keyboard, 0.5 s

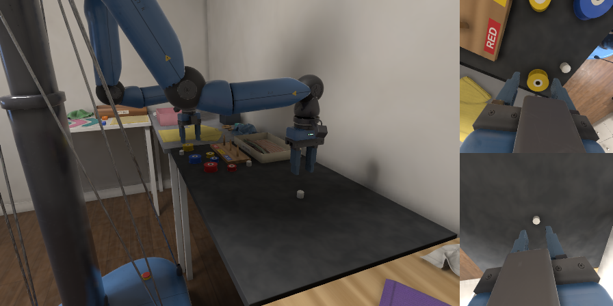R 206 288 703, 0 100 0, 94 0 33, 38. L -186 327 1170, 0 100 0, -80 0 -60, 66. Base. Camera 1151, 0 32 95, 100 1 0

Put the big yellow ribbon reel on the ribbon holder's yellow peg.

L> a13 w9 e14 z21
